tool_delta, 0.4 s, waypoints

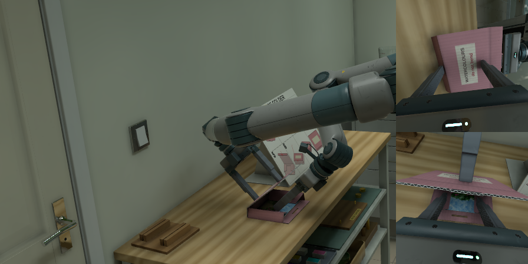R 199 762 1733, -62 69 37, 53 2 85, 84. L 148 721 1763, 57 74 -35, 63 -67 -39, 106. Base. Camera 794, -3 28 96, 99 11 0

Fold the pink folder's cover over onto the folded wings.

R483498482499498498420 L499491500510500500498 B500500500
